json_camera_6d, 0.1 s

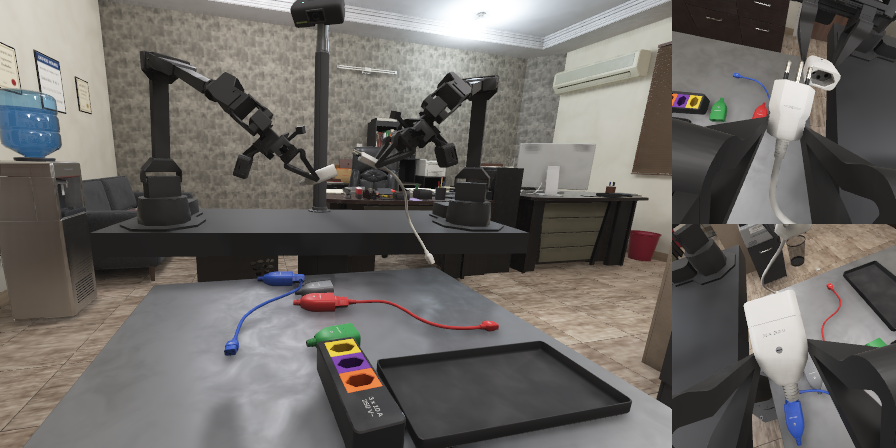R -51 -103 674, 70 68 23, 12 21 -97, 42. L 91 -126 648, -72 69 5, -12 -20 97, 31. Camera 296, 3 -98 -20
{"right": {"position": [-0.051, -0.103, 0.674], "rotation": [0.704, -0.707, -0.065, 0.117, 0.206, -0.972], "gripper": 0.042}, "left": {"position": [0.091, -0.126, 0.648], "rotation": [-0.680, -0.698, -0.225, -0.122, -0.195, 0.973], "gripper": 0.031}}

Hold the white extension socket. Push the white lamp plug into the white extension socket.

{"right": {"position": [-0.051, -0.103, 0.674], "rotation": [0.704, -0.707, -0.064, 0.118, 0.205, -0.972], "gripper": 0.032}, "left": {"position": [0.091, -0.126, 0.648], "rotation": [-0.681, -0.697, -0.225, -0.121, -0.196, 0.973], "gripper": 0.021}}
